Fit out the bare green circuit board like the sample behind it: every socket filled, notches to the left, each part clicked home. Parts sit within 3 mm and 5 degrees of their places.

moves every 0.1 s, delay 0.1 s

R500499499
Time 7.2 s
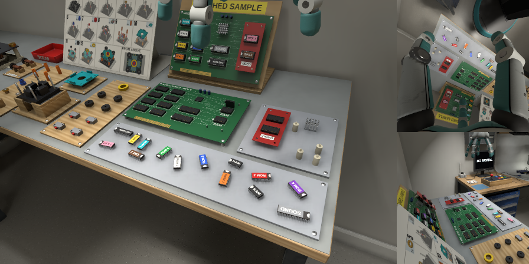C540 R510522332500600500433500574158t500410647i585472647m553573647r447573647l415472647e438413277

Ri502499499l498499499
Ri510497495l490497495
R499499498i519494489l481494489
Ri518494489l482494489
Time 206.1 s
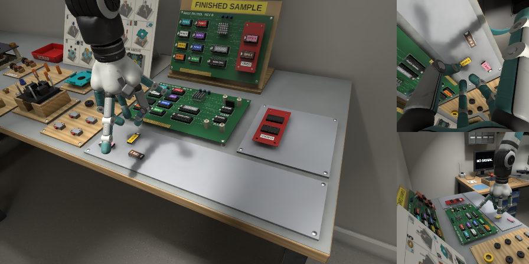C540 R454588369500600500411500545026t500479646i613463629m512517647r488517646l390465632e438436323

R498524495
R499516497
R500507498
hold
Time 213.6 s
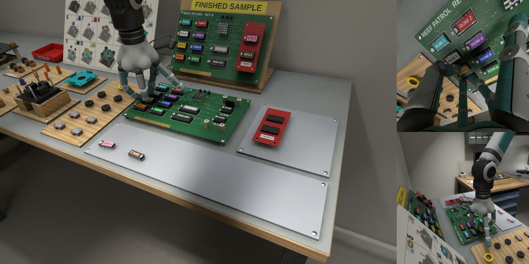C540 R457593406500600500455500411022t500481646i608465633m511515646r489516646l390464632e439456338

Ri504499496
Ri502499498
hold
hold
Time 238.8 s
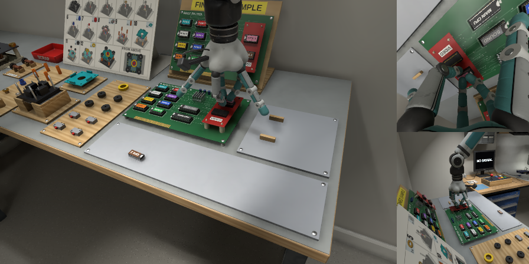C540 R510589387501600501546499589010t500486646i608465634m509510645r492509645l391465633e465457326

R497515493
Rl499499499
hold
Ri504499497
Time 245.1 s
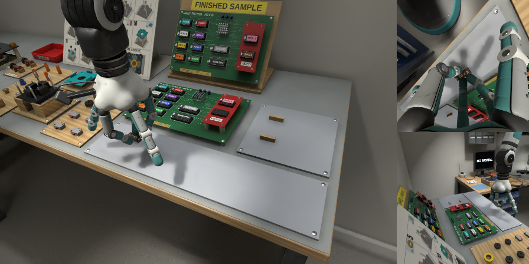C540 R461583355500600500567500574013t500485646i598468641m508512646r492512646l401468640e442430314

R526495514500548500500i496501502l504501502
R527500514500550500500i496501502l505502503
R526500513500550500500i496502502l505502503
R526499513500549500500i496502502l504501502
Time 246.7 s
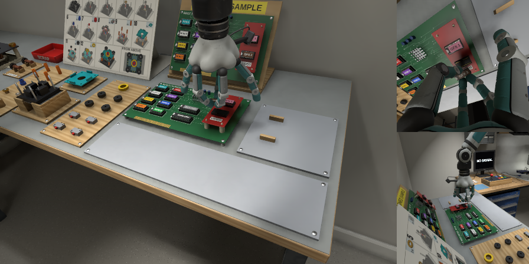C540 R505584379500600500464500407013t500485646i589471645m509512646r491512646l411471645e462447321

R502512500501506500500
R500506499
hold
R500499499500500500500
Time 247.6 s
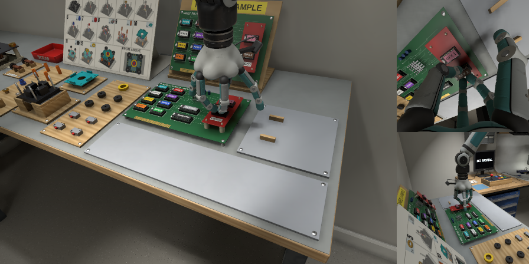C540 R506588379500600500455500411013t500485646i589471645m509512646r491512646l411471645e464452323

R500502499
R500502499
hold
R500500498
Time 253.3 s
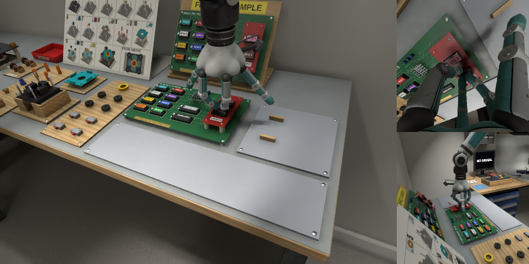C540 R507588382499600499454499411010t500486645i607465634m508509644r491510644l394465635e465455325

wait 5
Rl500500499
hold
Rl500500499
R501520501l499500500
hold
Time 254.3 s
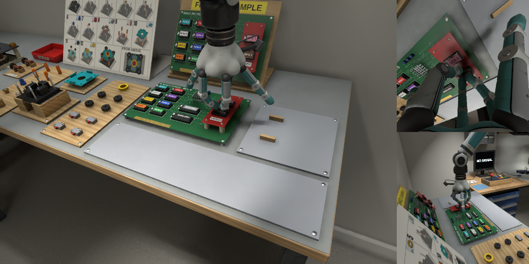C540 R507588382499600499454499411010t500486645i607465634m508509644r491510644l394466635e465455325

R501521502
R501522502
R501523501l500500499
hold
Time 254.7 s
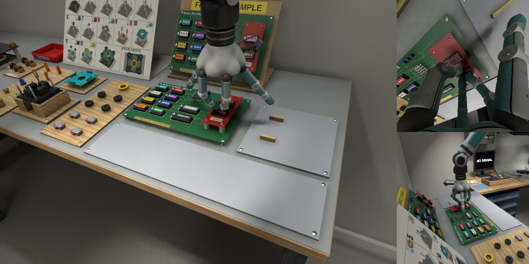C540 R507588382499600499454499411011t500486645i607465634m508510644r491510644l394466635e465455325

Rl501500500
hold
Rl500500501
hold
hold
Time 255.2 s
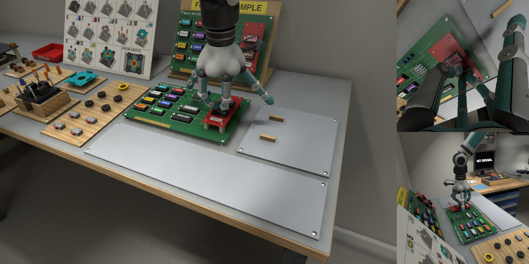C540 R507588382499600499454499411010t500486645i607465634m508509643r491510643l394466635e465455325

Rl499500499
Rl498499498
hold
Rl501500500
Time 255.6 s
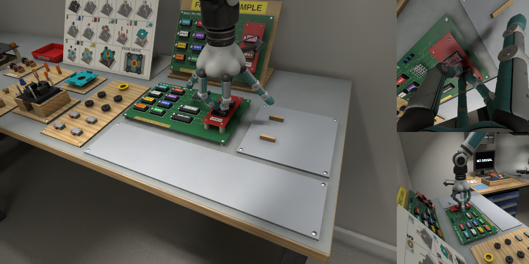C540 R507588382499600499454499411010t500486645i607465634m508509643r491510643l393465634e465456325

hold
Rl502501501
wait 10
R501516501
R501509501
R500503500
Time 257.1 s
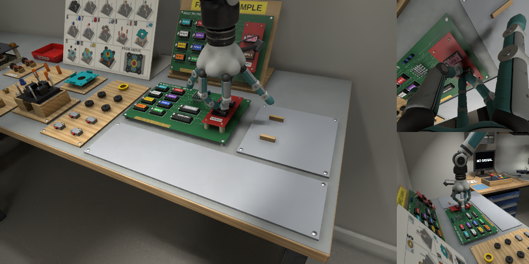C540 R508588382499600499454499411011t500486645i607465634m508510644r491511644l395466635e465455324

R500498498m500500501
R500496498
R500495498
hold
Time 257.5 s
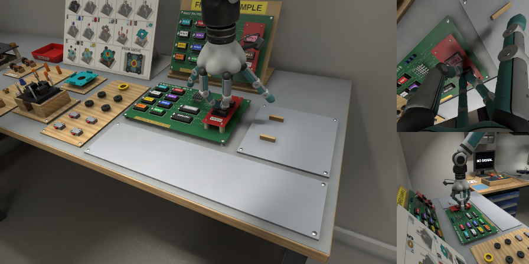C540 R508587382500600499454499411011t500486645i607465634m508510646r492511646l395466635e464453324

R499498498
hold
R500499499
R500499498
R499499496t500498500i503499497m501502500r499501500l498499499
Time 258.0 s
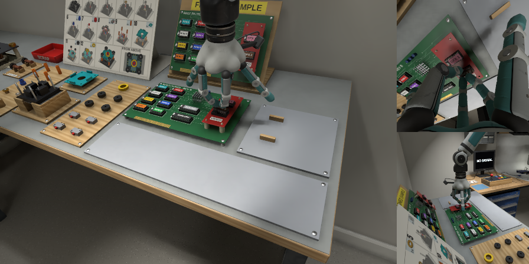C540 R507586382500600500454500411011t500486645i607465634m508510646r492511646l395466635e464452323

R498500493t500495501i504499497m503504501r497504501l496499497
R498500492t500494501i506498494m504506501r496506501l493498495
R497500493i504499497r496505501l494498495
R498500495i503499497
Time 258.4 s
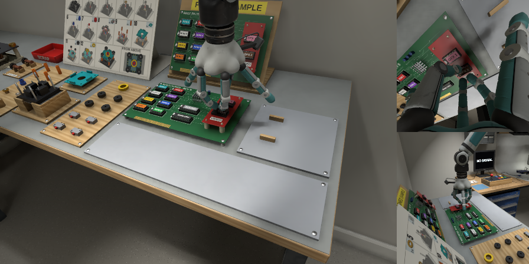C540 R507586380500600500454500411021t500480646i611464631m511515646r489515646l389464631e464451322

hold
hold
hold
hold
R501500500500504500500
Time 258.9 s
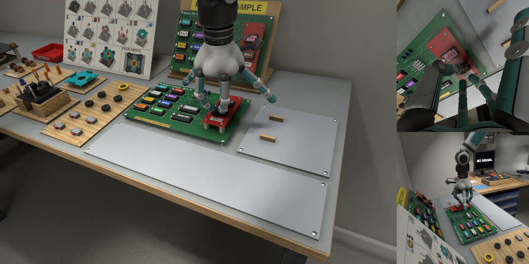C540 R506586379500600500454500411025t500479646i613463629m512517647r488517647l387463629e464450322

R502501500501508501500
hold
R501499498501502501500
hold
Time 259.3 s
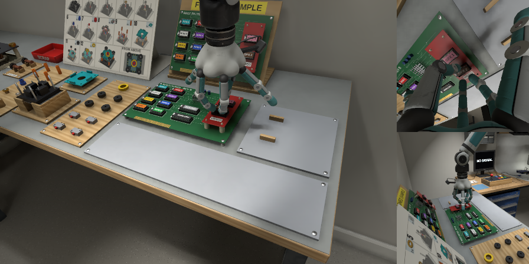C540 R507587379498600501448500415025t500479646i613463629m512517647r488517647l387463629e464451322

R500499499
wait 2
Rt500502500m499499500r501498500
Rt500505500m497496500r503495500
R500500498
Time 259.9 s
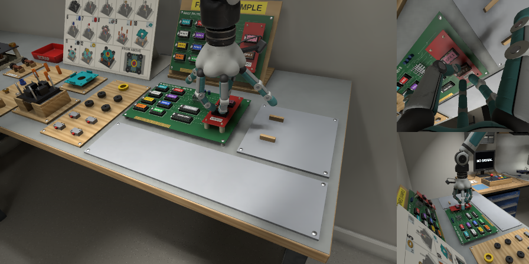C540 R507587379498600501448500415022t500481647i613463629m511516647r488515647l387463629e464451322

Rt500505500m497496500r504495500
Rt500505500m497496500r504495499
R500499499t500505500m497496500r504495499
Rt500505500m497495500r504495500
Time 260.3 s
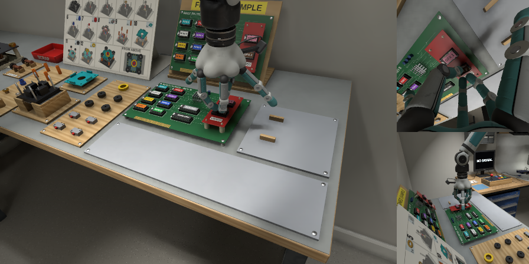C540 R507587379498600501448500415009t500488647i613463629m508511647r493509647l387463629e464451322

Rt500505500m497495500r503496500
Rt500505500m496495500r504495502
Rt500505500m494494501r505495501
R500500499t500503498i499500501m495496497r505496497l501500501
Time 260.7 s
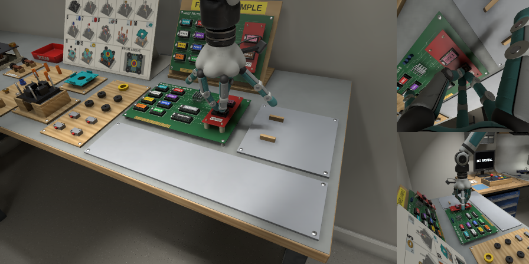C540 R507587379498600501448500415001t500493647i613463629m507507650r494506650l387463629e464451322

R501502499501503501500t500507496i496501504m493493494r508492495l503501503
R501503499501504502500i494502505m493494495r508493496l506502505
R501502498501502501500t500504498i494502505m494496498r506495498l507502506
Rt500504498i495502504l504501504
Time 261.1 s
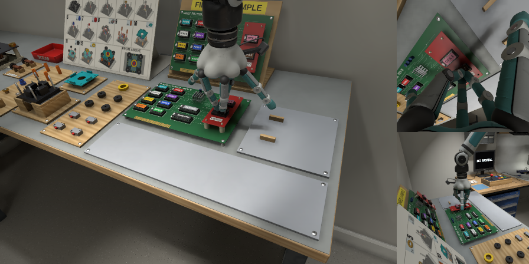C540 R507587380497600502445500417000t500493647i607465634m506504648r494504651l393465634e465452322

R499502498i495502504m496497498l504502503
Rr506496497l501501501
Rl499500499
R500500498500499500500t500505497r505496497
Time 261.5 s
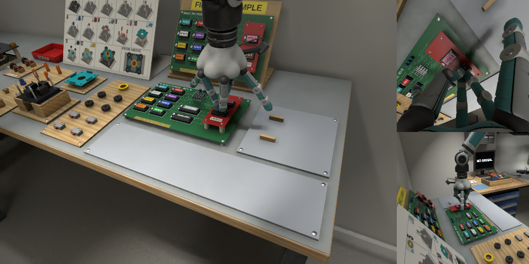C540 R507587380497600502445500417000t500493647i603467637m506503649r494503650l397467638e465452322

R500499498500498500500
R500497498500497500500t500505497
R500495499500497499500t500505497m496498498
R500495499
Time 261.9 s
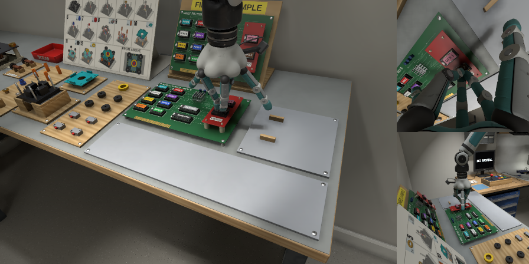C540 R507587379498600502448500415000t500492647i602467638m507503649r494502650l397467638e465451322

R499497498500499500500t500505497
R500499498r504498498
hold
R500499499500499500500t500504497m496498498
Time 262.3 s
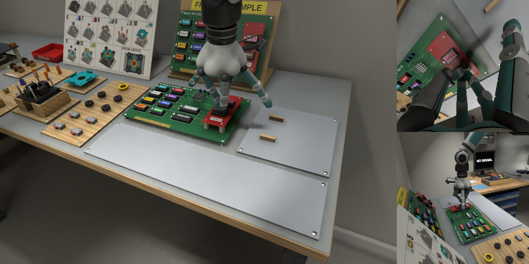C540 R507586379498600502448500414000t500492647i602467638m507503649r494502650l397467638e464451322

R499496500500494499500t500499499i502499498m499502499r501503500
R497493501500489499500t500490499i507498494m505509499r495511500
R495493502499488499500t500485499i510497492m511517501r490517499l490497492
R494495503499490499500i509497493m508513499r490517499
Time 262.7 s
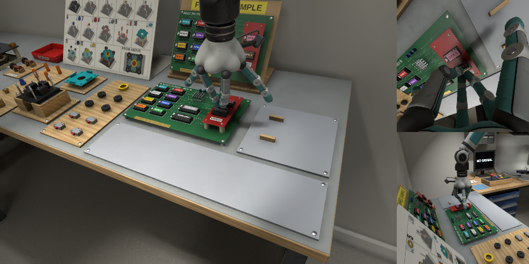C540 R506584380499600501460500408012t500483646i608465633m511510648r493508649l395466637e463450322

R495496504500493499500m504509499r492512498
R496497503500495499500r497506498l496498496
R498498501l497498497
R499499500500499500500l497499497
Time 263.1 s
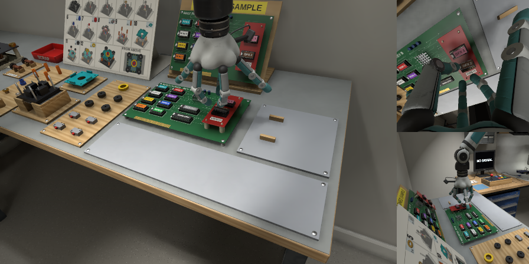C540 R504583382500600500468500405032t500476646i612464630m515519647r486519647l389464631e462449323

Rt500501501r501500500
hold
Rm499500500r501499500
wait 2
R502499499500493500500
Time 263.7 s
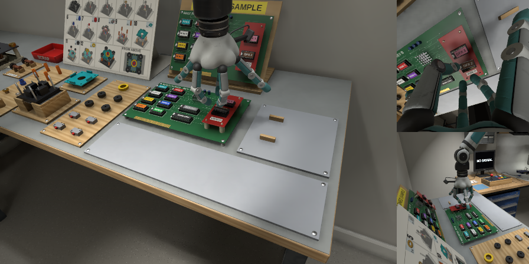C540 R504584382500600500468500405031t500477647i612464630m514519647r487519646l388464630e462449323

R504499499500484500500
R507499499500472500500
R509499499500463500500l498499498
R510499499500457500500
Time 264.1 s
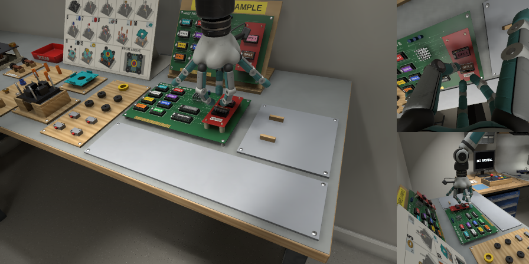C540 R507583382500600500499500400030t500477647i612464630m514519647r487519646l388464630e463451323

R511500500500454500500
R511500500500453500500l500500499
R511499500501455501500
R510499499501460501500
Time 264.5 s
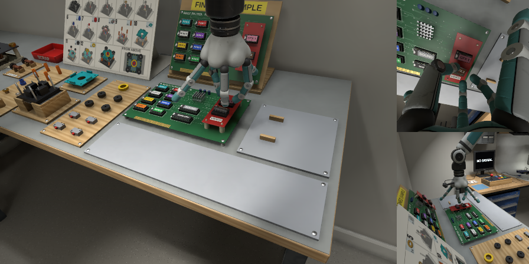C540 R511584383500600500562500422030t500477647i612464630m514519647r487519646l388464630e465453323

R508500498500468500500
R505504499500479499500l498499498
R502508499500490500500l498499498
R500506499500497500500
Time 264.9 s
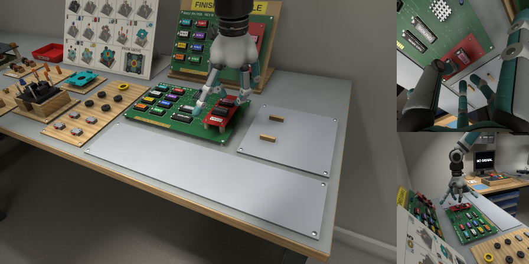C540 R514585383500600500588500453030t500477647i612464630m514519647r487519646l391465633e467455323

R500502499l496499496
hold
Rl497499498
hold
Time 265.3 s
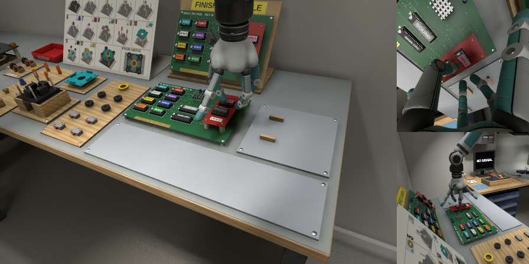C540 R514587383500600500589500454030t500477647i612464630m514519647r487519646l391465633e467456323

Rl496499496
Rl497499497
hold
hold
R500501498
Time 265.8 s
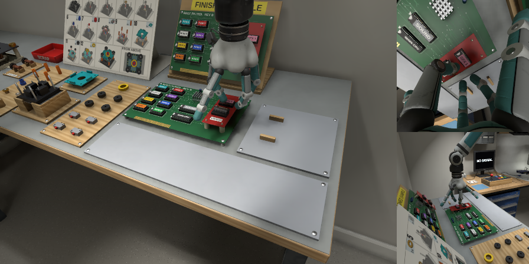C540 R514587383500600500589500454030t500477647i612464630m514519647r487519646l387463629e467456323

R500503498
R500505499
R500505499
R500504499
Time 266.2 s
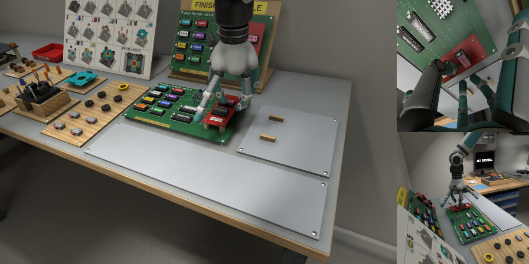C540 R514589383500600500589500454030t500477647i612464630m514519647r487519646l387463629e467457324

R500503498
R499503498
R499503498
R499502498
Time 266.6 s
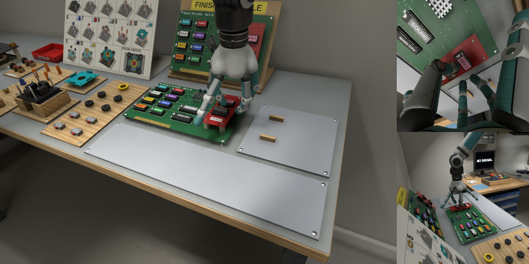C540 R514590383500600500589500454030t500477647i612464630m514519647r487519646l387463629e468458324

R499500497
hold
R500499497
R499499497
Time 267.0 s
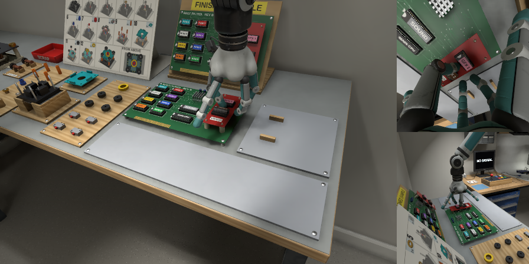C540 R514591382500600500589500454030t500477647i612464630m514519647r487519646l387463629e468458324

R499499497
R499498497
hold
R499497497
